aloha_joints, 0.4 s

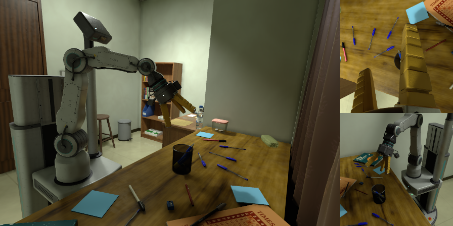R joints -32 3 97 42 9, 458 246 232, 53 32 -79, 41 -91 -9, 101. Torso joints 362. Camera 814 -390 403, -54 82 -21, 83 56 5
[-0.552, 0.048, 1.689, 0.738, 0.156, 1.00, 0.362]

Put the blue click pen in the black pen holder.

done
